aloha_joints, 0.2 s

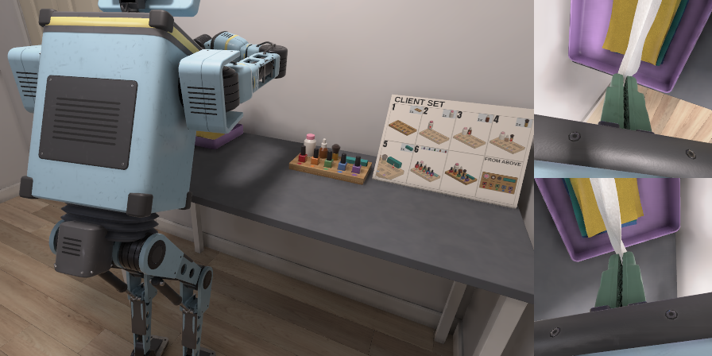R joints 122 15 -86 94 81 -95 -2, 530 -29 999, 24 -5 -97, 95 -19 24, 2. L joints 117 38 -79 96 81 -91 -44, 578 179 1002, 25 -5 -97, -95 19 -25, 2. Torso joints 406. Base. Camera -729 -582 1314, 86 22 -45, 25 -97 1
[2.043, 0.659, -1.384, 1.682, 1.411, -1.582, -0.761, 0.02, 2.127, 0.270, -1.494, 1.633, 1.417, -1.666, -0.028, 0.02, 0.406, 0.000, 0.000, 0.000]

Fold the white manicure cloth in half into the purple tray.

[2.045, 0.607, -1.394, 1.569, 1.351, -1.514, -0.819, 0.00, 2.134, 0.257, -1.518, 1.546, 1.343, -1.620, -0.100, 0.00, 0.405, 0.000, 0.000, 0.000]
